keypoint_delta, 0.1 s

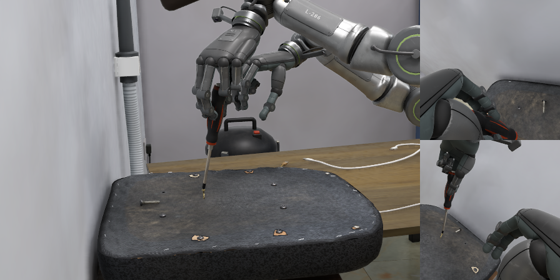R 84 298 1537, -33 87 -37, -78 -47 -42, 44, tips 18 24 148, 28 86 149, 8 86 149, -12 48 79, -26 47 71. L -1 251 1295, -9 99 -4, 58 9 81, 19, tips 16 -36 147, 28 -71 148, 8 -75 149, -12 -50 67, -26 -50 61. Camera 672, -1 23 97, 100 4 0

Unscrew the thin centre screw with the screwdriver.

R500500500503503502496499498t500500500m500501499r500500499l500500500 L502504507493499486517502505t507475491i498509497m499514494r500500499l501501500
